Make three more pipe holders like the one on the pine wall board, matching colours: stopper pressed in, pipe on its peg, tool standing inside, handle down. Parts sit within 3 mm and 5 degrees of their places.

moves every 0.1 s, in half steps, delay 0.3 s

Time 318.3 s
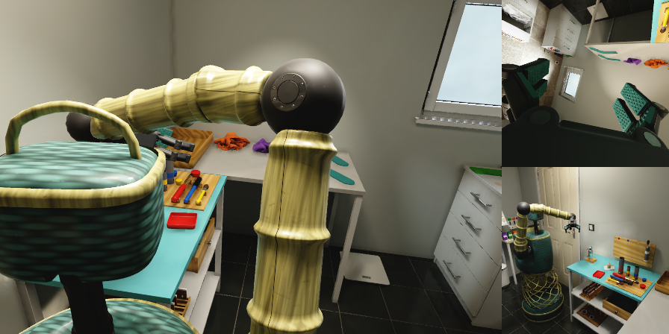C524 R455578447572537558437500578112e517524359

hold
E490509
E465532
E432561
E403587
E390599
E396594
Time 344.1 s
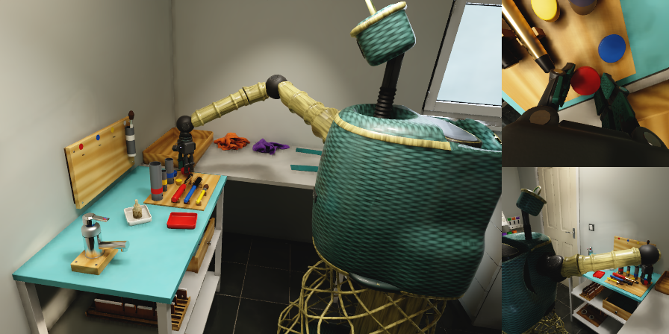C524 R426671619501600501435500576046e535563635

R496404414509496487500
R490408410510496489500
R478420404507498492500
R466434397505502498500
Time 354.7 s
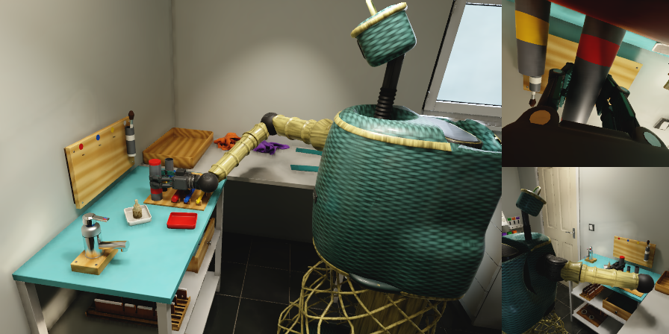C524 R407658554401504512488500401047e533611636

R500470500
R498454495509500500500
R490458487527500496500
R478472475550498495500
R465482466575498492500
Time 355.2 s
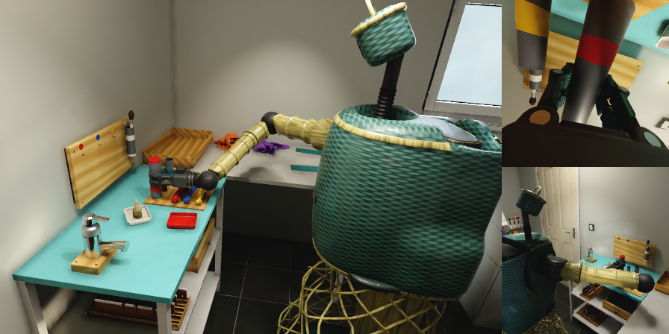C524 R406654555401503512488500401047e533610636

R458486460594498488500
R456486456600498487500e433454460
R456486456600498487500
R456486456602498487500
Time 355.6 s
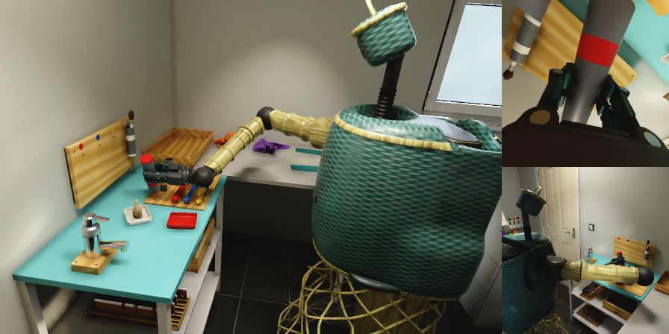C524 R401649549401503512490543410047e526604634

R456486456602498487500
R456486456602500487500
R456486456601500489500
R456486456600500487500e436424422
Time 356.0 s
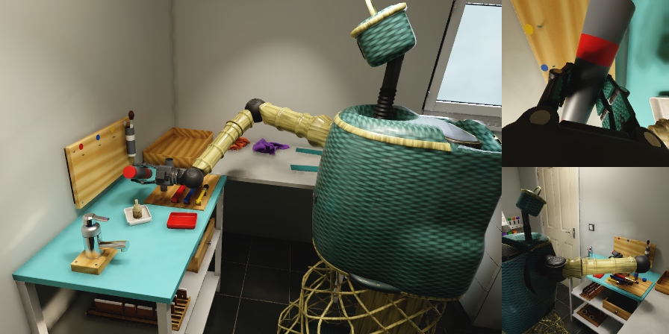C524 R391647540401502512498594465047e512592624

R456488456602500487500
R458486456602500487500
R458486456602500487500
R458486456600502487500
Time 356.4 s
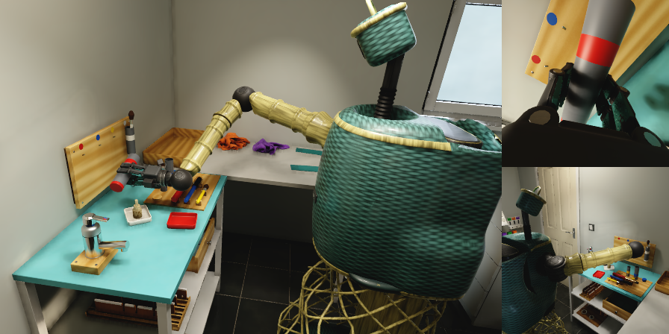C524 R381644531401501512505592538047e497576608

R459488457598502488500e456426379
R463490462589500488500
R471490471568500491500
R486494484535502495500
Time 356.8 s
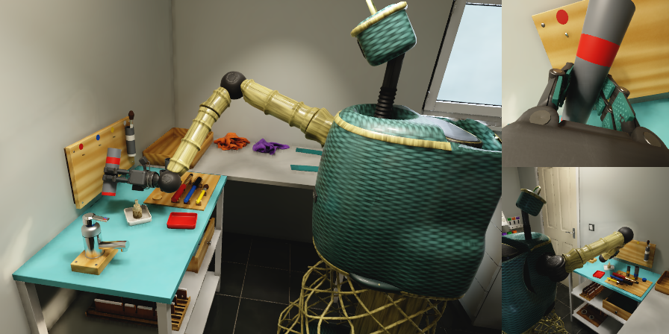C524 R372641522401500512511540591047e485558585

R498500495
hold
hold
R480502505
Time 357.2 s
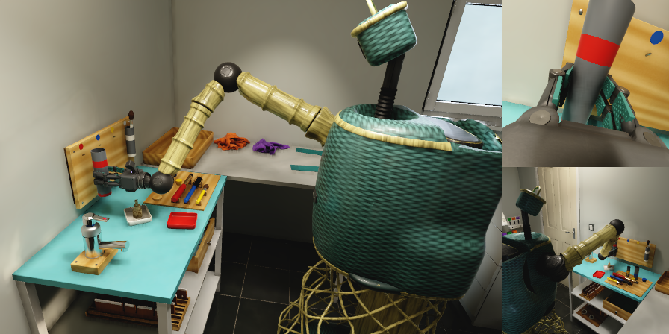C524 R367640518401500512512500599047e480548566

R463504510
R463504510
R477504506
R484502503
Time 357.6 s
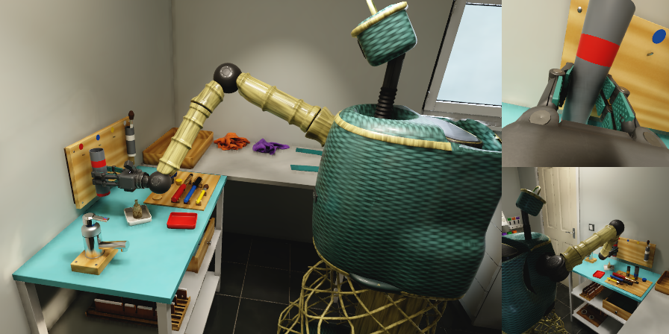C524 R364640519401500512512500599047e479548565

R486502502502500499500
R486506502
R487506501
R494504501
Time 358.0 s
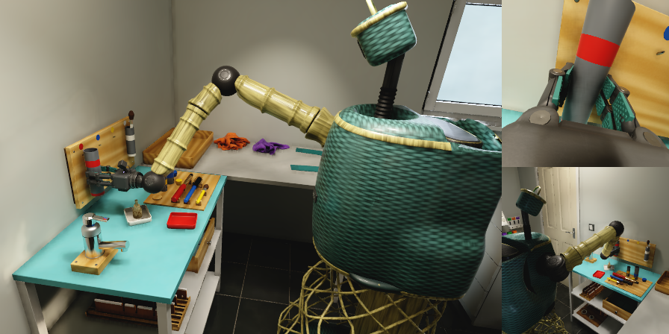C524 R359641520401500512512500599047e478551564

hold
hold
hold
R499498498500500500521
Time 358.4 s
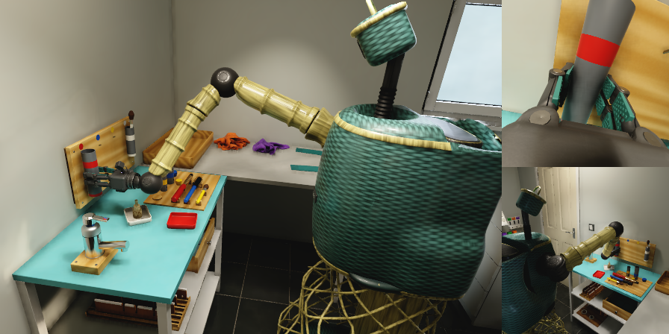C524 R357642520401500512512500599047e477552563

hold
hold
hold
hold
hold
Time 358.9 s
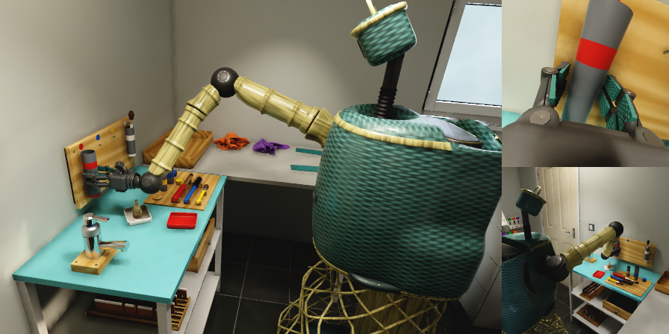C524 R356642520401500512512500599068e477552563

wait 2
R540500501501498497500e514484520
R577500509503496492500e528464538
R592496542511486480500e552434562
R584494574521476469497e576410580
R579496596526470460500
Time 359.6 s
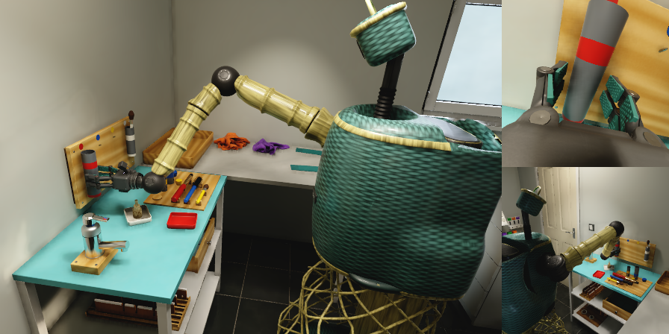C524 R362643521401502511511499599068e478551565

R577498601526468455500
R578498603526466455500
R578498603528466454500
R577498606528468454500
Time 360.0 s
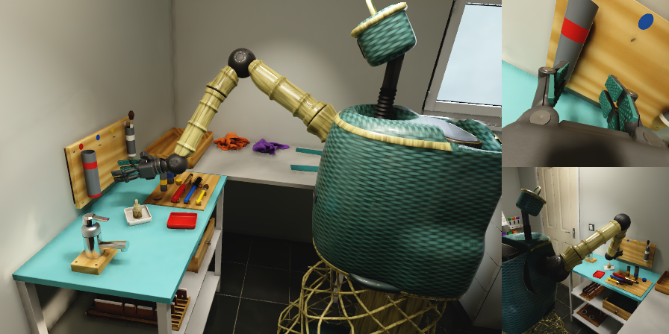C524 R379642537403524496492484598065e492535580

R575496607528468454500
R574498609529466454500
R571498613529466452497
R566498615530466451500
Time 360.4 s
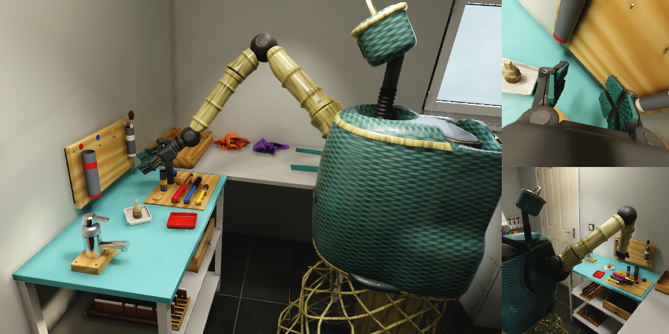C524 R396642558418555482462472588065e513519594

R562500617530466451500e543502536
R556508617531464448500
R544520616532462446497
R515550605531464448500
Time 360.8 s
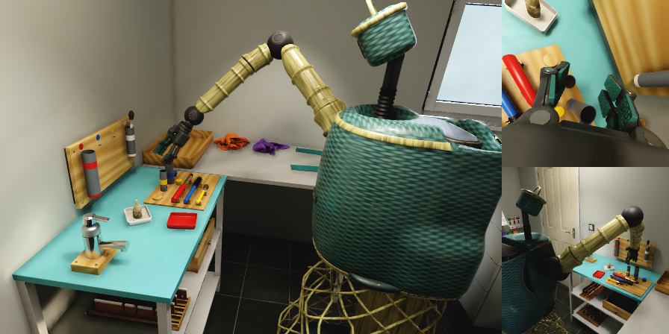C524 R410641582447582480433473569062e531516608

R486576585528468456500
R467586557524476465500
R461578535517482475500
R474546516511490486500
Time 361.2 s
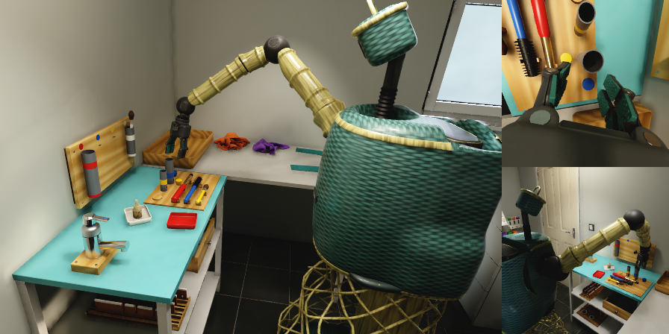C524 R417648605484598490411490544059e528521609

hold
hold
R502496499
hold
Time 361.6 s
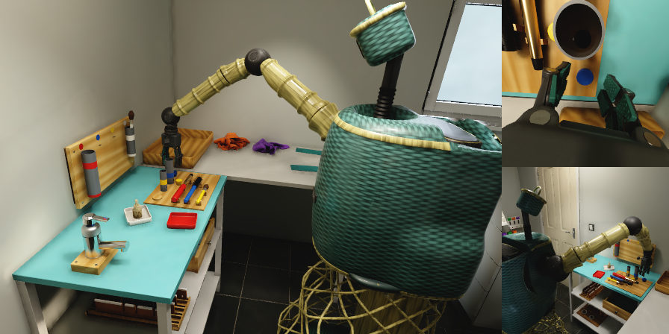C524 R410662612501600500406501533059e509534602

hold
R500500500
R499500498
hold
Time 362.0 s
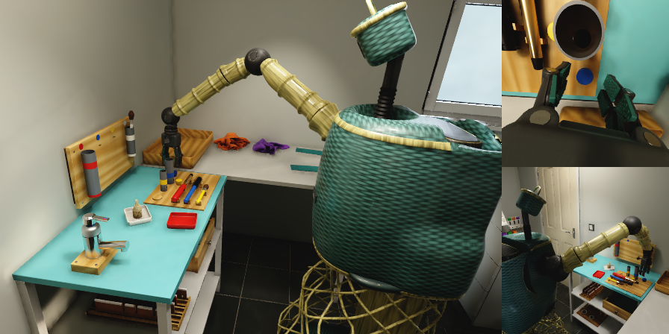C524 R410662612500600500406500533059e508534602

hold
R500498500
hold
R502514504
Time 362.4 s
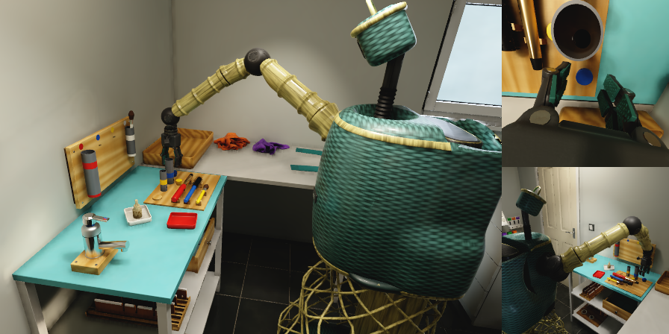C524 R410662612500600500406500533059e508534602

R504544514
R504564518
R503562512
R502542504
hold
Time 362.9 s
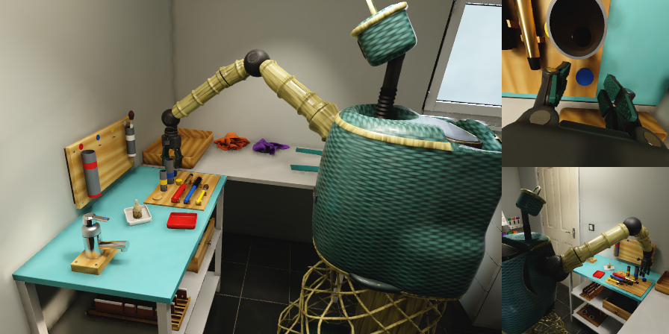C524 R411666613500600500406500533059e507537602

R501500497
hold
hold
hold
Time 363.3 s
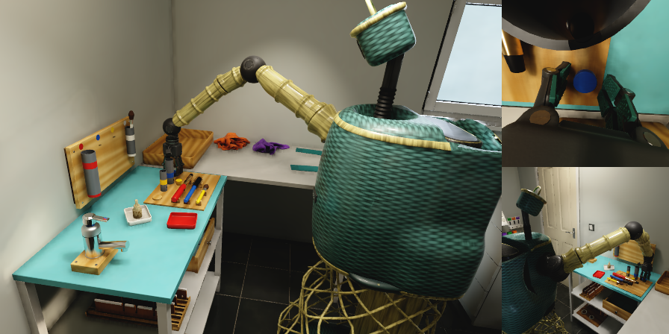C524 R411675615500600500406500533059e504543603

hold
R503496497
hold
hold
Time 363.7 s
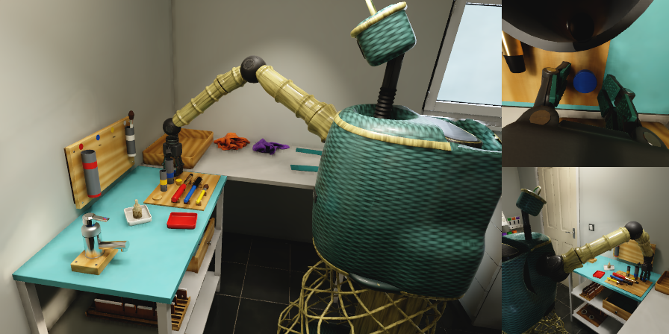C524 R411675615500600500406500533059e505542603

hold
R500498500500500500460
R500498500500500500460
R502498499500500500460
R501500497500500500461
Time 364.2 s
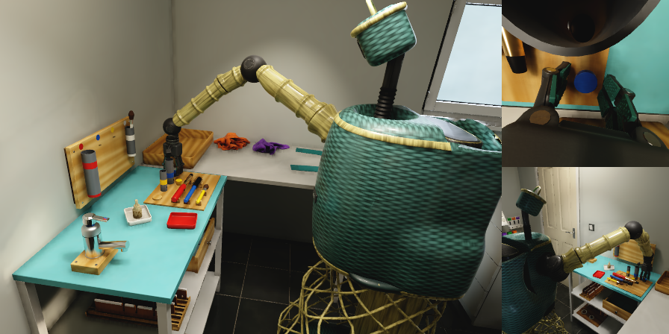C524 R411675615500600500406500533059e505542603

hold
hold
R500480500
R499442498
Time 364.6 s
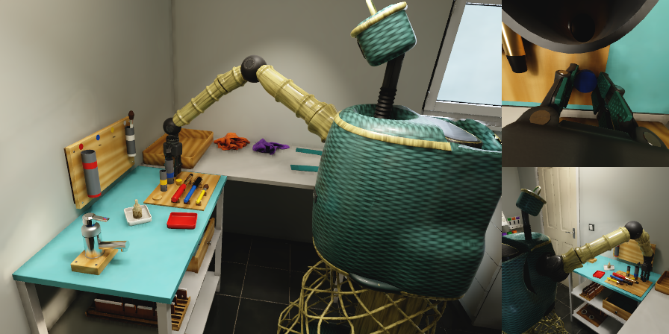C524 R411675615500600500406500533035e505542603

R501406497
R500386496
R498384486e534444493
R494388472
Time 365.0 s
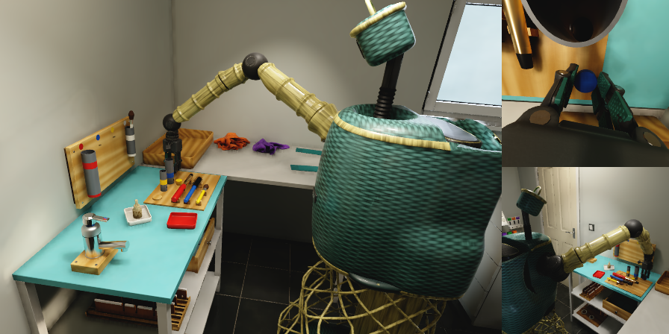C524 R411668615500600500406500533035e506539603

R491406447
R489434413
R491460399
R499476406
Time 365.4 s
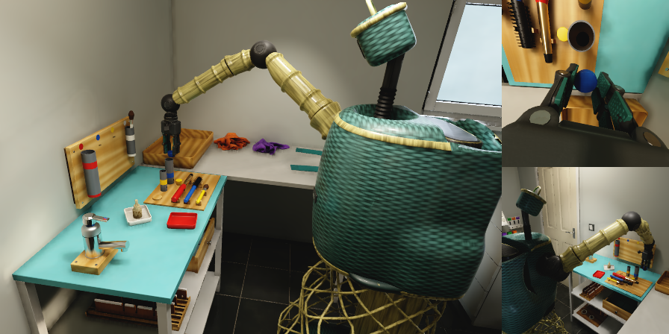C524 R410644611500600500406500533035e514526601

R503488435
R504496470
hold
hold
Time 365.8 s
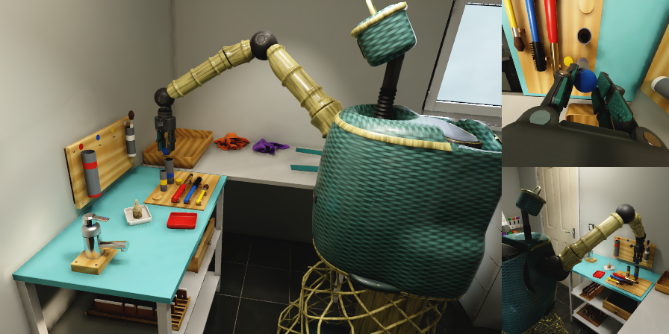C524 R409636592500600501406500533035e513517592

R500498500
R503506507
R508522523
R510534531
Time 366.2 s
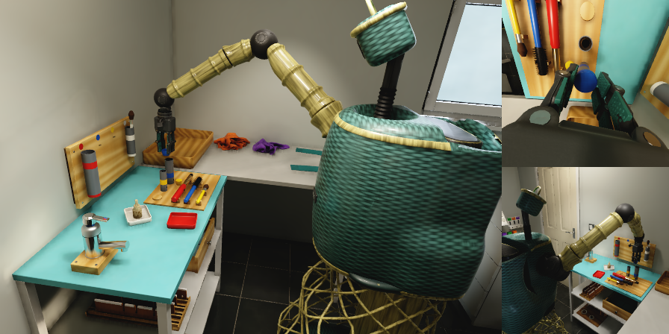C524 R409636590500600500406500533035e513516590

R507532525
R504524514
R502516504
R502514499
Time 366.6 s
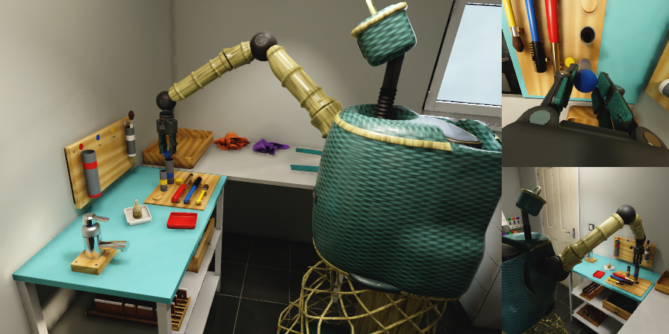C524 R411641595500600500406500533035e513518592

R500516500
R500514500
hold
hold
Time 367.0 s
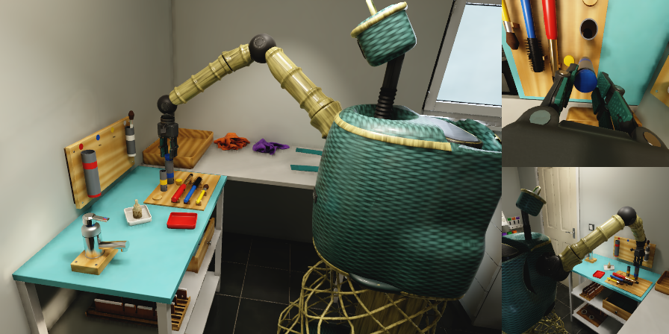C524 R411645596500600500406500533035e512520594

hold
R499508498
R499520498
R500526500
